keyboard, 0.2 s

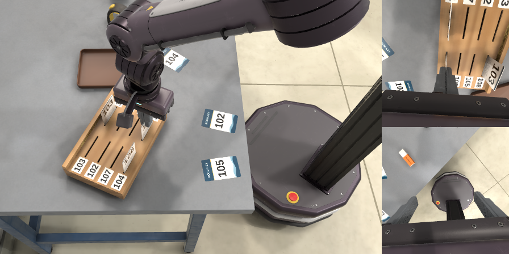R 210 588 846, 0 100 0, 63 0 78, 110. L -53 709 416, 1 100 3, -92 0 39, 0. Camera 798, 6 87 49, 100 -6 0

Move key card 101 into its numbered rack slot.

L> f5
